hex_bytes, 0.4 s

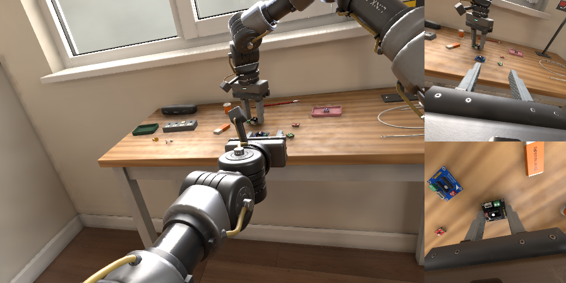R 63 364 874, 0 100 0, -70 0 71, 41. L 59 294 586, 30 17 94, 95 0 -31, 56. Camera 386, -9 43 90, 98 20 0

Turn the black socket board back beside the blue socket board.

8047FE85C800800800B7D8008008008008008007E0
